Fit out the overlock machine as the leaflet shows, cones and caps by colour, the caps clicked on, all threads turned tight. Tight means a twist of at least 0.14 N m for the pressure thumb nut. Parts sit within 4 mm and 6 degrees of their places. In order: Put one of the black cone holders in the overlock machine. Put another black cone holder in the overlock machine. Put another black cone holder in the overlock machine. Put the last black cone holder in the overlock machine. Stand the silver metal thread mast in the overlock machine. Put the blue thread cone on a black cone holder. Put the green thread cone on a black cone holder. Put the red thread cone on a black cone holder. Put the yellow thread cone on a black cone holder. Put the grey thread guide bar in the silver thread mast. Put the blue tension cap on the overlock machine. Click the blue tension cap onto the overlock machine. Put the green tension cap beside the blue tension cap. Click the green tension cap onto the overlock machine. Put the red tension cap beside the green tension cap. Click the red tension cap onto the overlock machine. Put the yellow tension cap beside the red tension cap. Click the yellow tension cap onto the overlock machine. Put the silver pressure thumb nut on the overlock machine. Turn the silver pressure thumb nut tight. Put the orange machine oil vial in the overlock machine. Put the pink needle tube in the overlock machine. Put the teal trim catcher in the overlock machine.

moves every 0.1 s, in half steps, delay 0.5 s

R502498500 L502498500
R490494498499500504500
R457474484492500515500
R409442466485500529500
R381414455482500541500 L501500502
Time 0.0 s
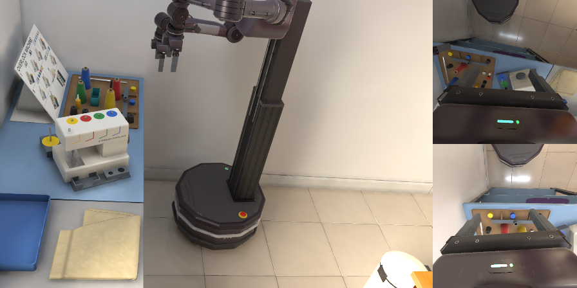C537 R478768732500600500522500402110e562724764 L493725660500600500522500402110e534633603

R392414460483498539500 L501500502
R434442476488498524500
R478476491496500509500
R500494500
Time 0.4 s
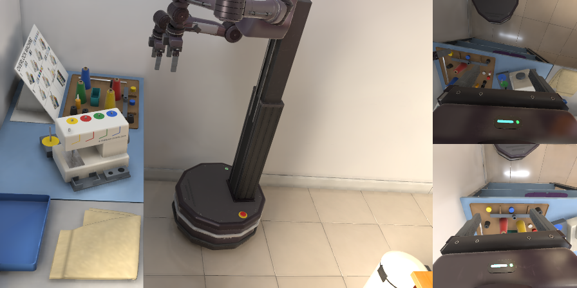C537 R471764729492600496522498402110e560724764 L493725660500600500522500402110e534633603

R503498503500500502500
hold
B501501500
B504505501
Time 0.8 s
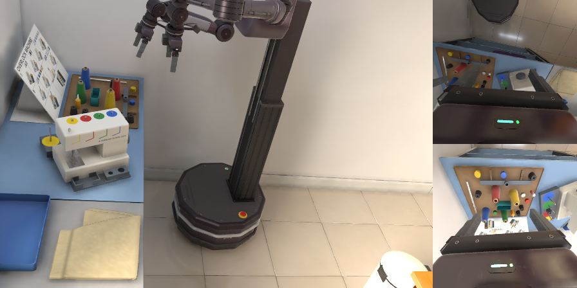C537 R451749722470595486523493403110e548723761 L492725660500600500522500402110e534634603

B510512502
B516520502
B522528503
B527535504
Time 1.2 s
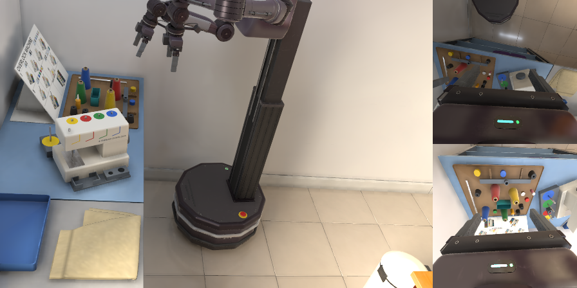C537 R452749722470594486523493403110e549723761 L493725660500600500522500402110e534633603

B531540505
B534545506
B537548506
B539550506
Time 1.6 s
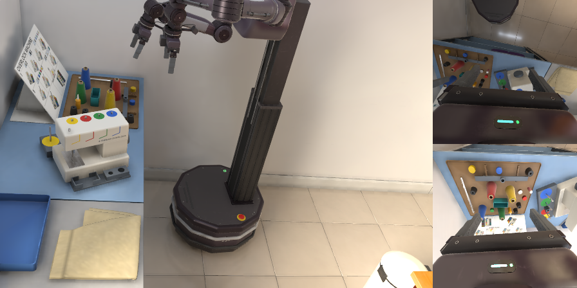C537 R448749715470594486524493403110e545723755 L489725653500600500522500402110e531634598

B541552506
R502498500 B541553506
B540552506
B539550506
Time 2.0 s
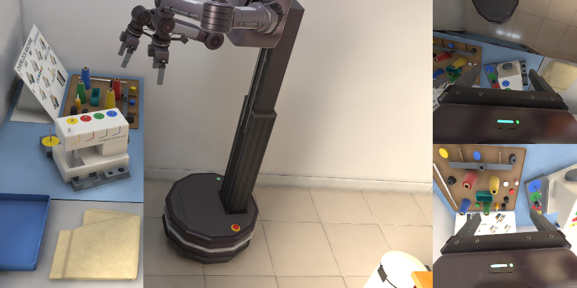C537 R436749687470594485526493404110e533723728 L479725626500600500524500403110e521634570

B537547506
B533542505
B529537505
B524531504
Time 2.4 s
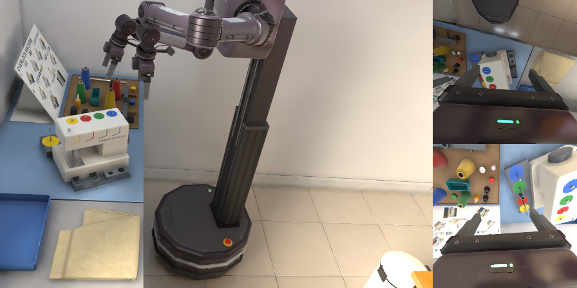C537 R426749661470594485527493404110e523723707 L469725600500600500525500403110e514634549

B519525503
B514518502
B508510501
hold
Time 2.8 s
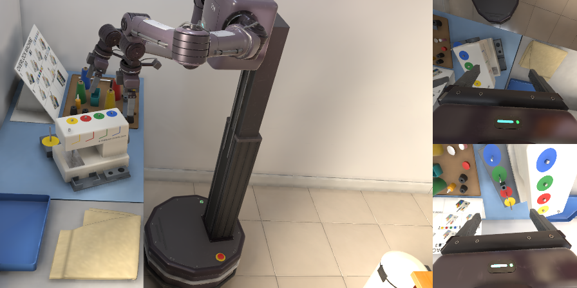C537 R415749632471594485529494405110e510723677 L460725572500600500527500404110e504633519

hold
B500500500
R500496498
R491492486501498504500
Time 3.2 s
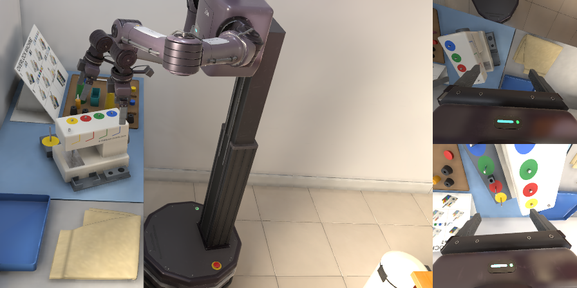C537 R411749621471594485530494405110e506723668 L456725562500600500528500404110e501633510

R483484475500494508500
R479474466499492514500
R476464455497488520500
R472454446496486524500
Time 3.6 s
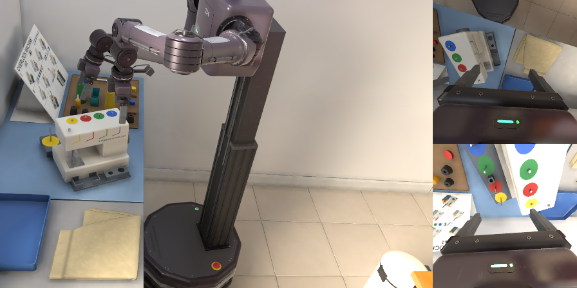C537 R412749622471594484530493405110e506723667 L457725563500600500528500404110e501633509

R470448435496482526500
R470446427497480528500
R472446419497476530500e430478516
R479448417499474531500e426470519
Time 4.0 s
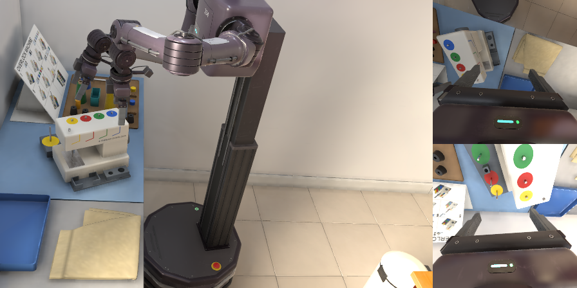C537 R406744614462591482536496407110e500723669 L456725562500600500528500404110e501634509

R486454419499472531500e427466522
R494462422499468531500e427460524
R499476434502468527500e426454526
R502492449505468524500e428446528
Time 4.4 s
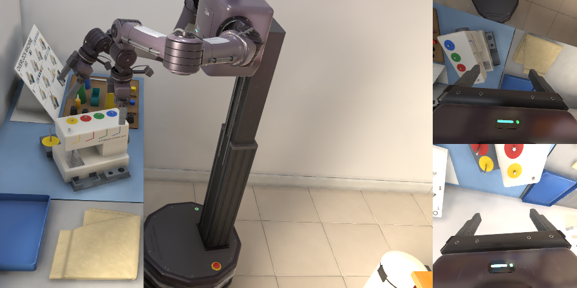C537 R400734600449582475548503412110e492721671 L456725562500600500528500404110e501633509

R500508465508468518500e431438533
R500520482509470514500e434430534
R502530500508472508500e440426537
R498542524510474500500e446424538
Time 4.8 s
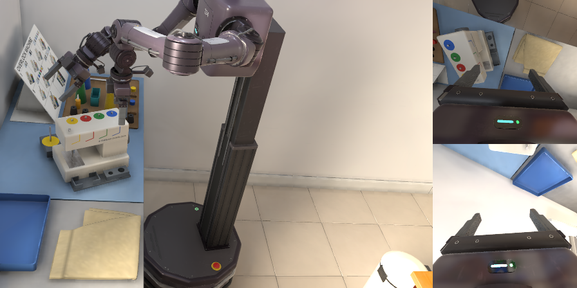C537 R397725580438568461566518427110e472710678 L456725562500600500528500404110e501634509

R490550551514480493500e453420540
R481556580515488487500e464418541
R475556605516494483500e473420543
R472554627519502482500e480422542
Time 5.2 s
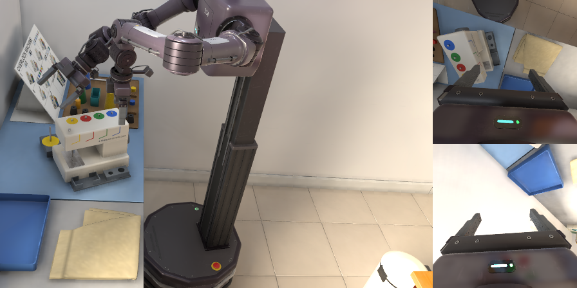C537 R396728575439564453576530443110e460700684 L456725562500600500528500404110e501633509

R470546643520508478500e488424542
R472538654518514476500e495432538
R475530658514520475500e501438537
R483522658512524474500e506440536
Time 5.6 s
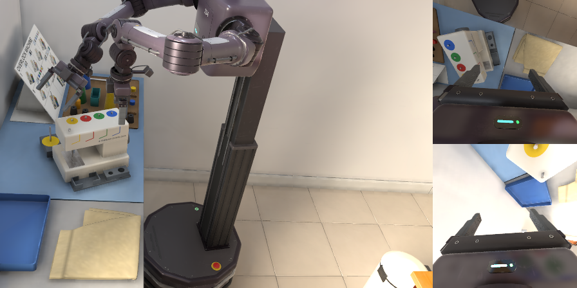C537 R393740588450572453585530456110e451682694 L456725562500600500528500404110e501633508

R493510652512526476500e511446533
R499504644509528478500e513456530
R506502631507528479500e512462526
R512500616505528481500e515470524
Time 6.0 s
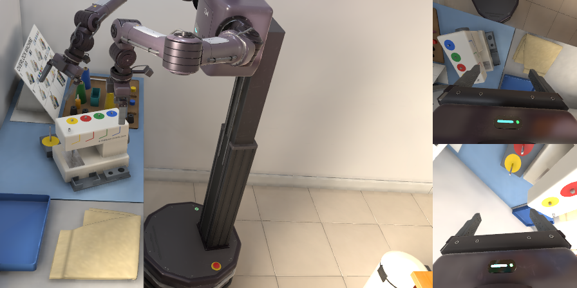C537 R386750625462587468585520451110e449662708 L456725562500600500528500404110e501634508

R516496598504526482500e511476521
R517496582504522484500e509480513
R516496563501518488500e508486510
R514496546500514490500e504490507
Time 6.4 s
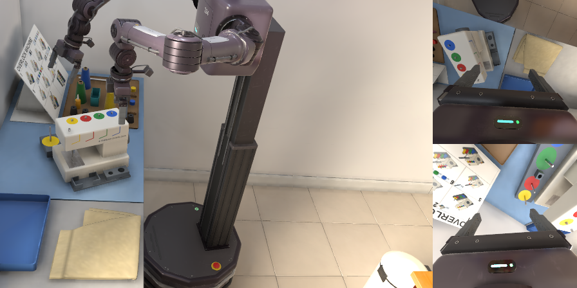C537 R385752654471594480577510437110e452653714 L456725563500600500528500404110e501633508

R511496531501510494500e501494502
R506498516e499498498
hold
R503496497500500500500
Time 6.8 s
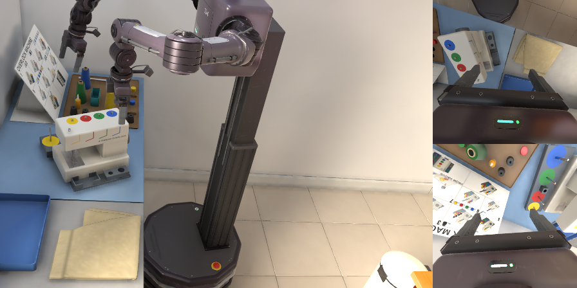C537 R388752675480597486565502424110e456647720 L456725563500600500528500404110e501633509

R503496497
hold
hold
hold
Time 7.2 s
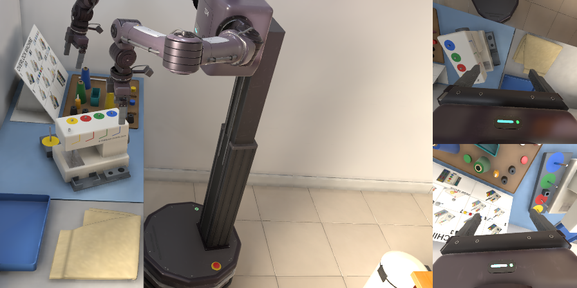C537 R390752681483598487560500420110e458646723 L456725563500600500528500404110e501633509

R505496497
R507496497
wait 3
R502504499 L502506499
R502518499e492520490 L502518499e498520501
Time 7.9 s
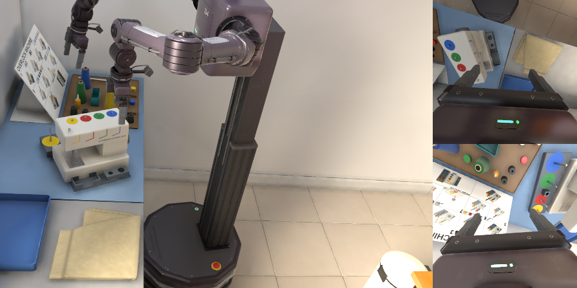C537 R390752680483598487560500420110e458646723 L456725563500600500528500404110e501634509

R502534499e494538492 L502534499e498538501
R502544499e494548492 L503546497e498546501
R502548499e492548492 L502552499e496548501
R502542499e494542492 L504544499e496544501
R504532499e496536493 L504532499e498536501
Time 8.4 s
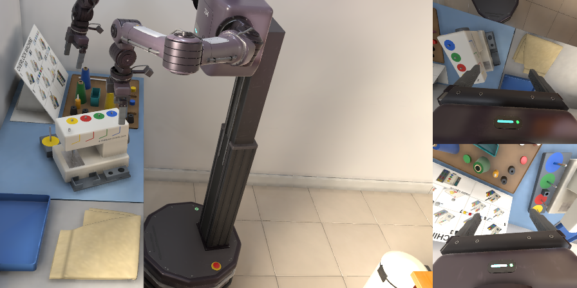C537 R390752680483598487560500420110e458646723 L456726563500600500528500404110e501634509

R504530499e495536495 L504530499e498534501
R504526499e495534495 L504528499e498532501
R504514501e497526495 L502516499e500524502
hold
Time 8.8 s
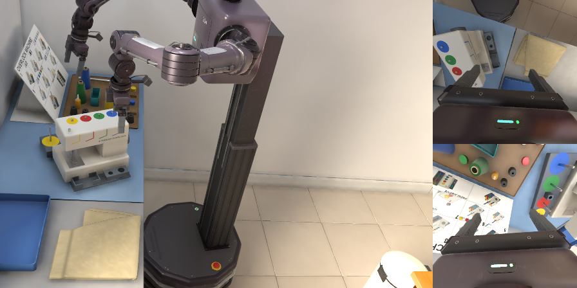C537 R390763680483598487560500420110e457657722 L456737563500600500528500404110e501645508

R502498499
hold
hold
R502516499 L505502479501500502500e514492493
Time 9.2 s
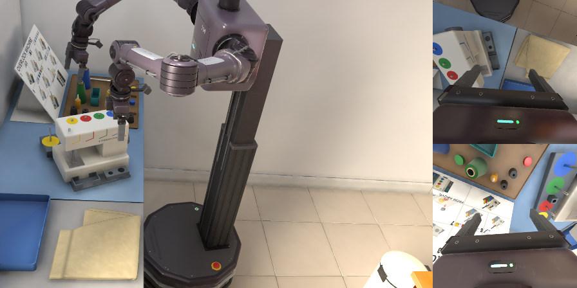C537 R390770680483598487560500420110e458664723 L456743563500600500528500404110e501652508

R502536499500500500460e489530487 L506500456501500504500e533482481
R502558499502500500460 L508498430500500508500e553492467
R504576499502502500460 L509500410502500511500e569506459
R505584497 L509502401502500511500e578514457
